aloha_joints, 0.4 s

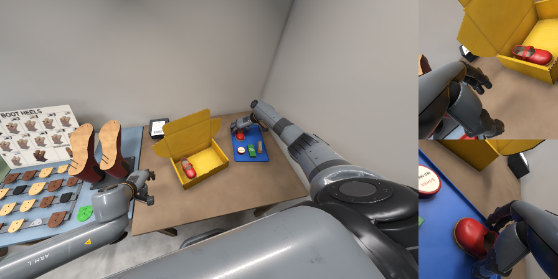R joints 36 43 -27 47 89 -59 -93, 642 -396 33, 22 -12 -97, 32 95 -4, 71, tips 17 3 124, 27 90 125, 6 91 124, -16 90 121. L joints 23 77 -74 141 1 -59 82, 391 155 137, 0 1 -100, -98 21 0, 62, tips 17 -8 123, 27 -86 124, 6 -86 125, -16 -87 121. Torso joints 746. Base. Head -17 52. Camera 123 -22 714, 59 -18 -78, -30 -95 0
[0.395, 1.345, -1.283, 2.456, 0.019, -1.035, 1.432, 0.64, 0.017, -0.008, 0.123, 0.027, -0.086, 0.124, 0.006, -0.086, 0.125, -0.016, -0.087, 0.121, 0.635, 0.742, -0.477, 0.826, 1.559, -1.031, -1.618, 0.74, 0.017, 0.003, 0.124, 0.027, 0.090, 0.125, 0.006, 0.091, 0.124, -0.016, 0.090, 0.121, 0.746, 0.000, 0.000, 0.000, -0.301, 0.902]

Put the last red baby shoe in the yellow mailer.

[0.395, 1.345, -1.283, 2.456, 0.019, -1.034, 1.432, 0.64, 0.017, -0.008, 0.123, 0.027, -0.086, 0.124, 0.006, -0.086, 0.125, -0.016, -0.087, 0.121, 0.644, 0.732, -0.474, 0.790, 1.562, -1.031, -1.646, 0.74, 0.017, 0.004, 0.124, 0.028, 0.090, 0.125, 0.006, 0.091, 0.124, -0.016, 0.091, 0.121, 0.746, 0.000, 0.000, 0.000, -0.298, 0.900]
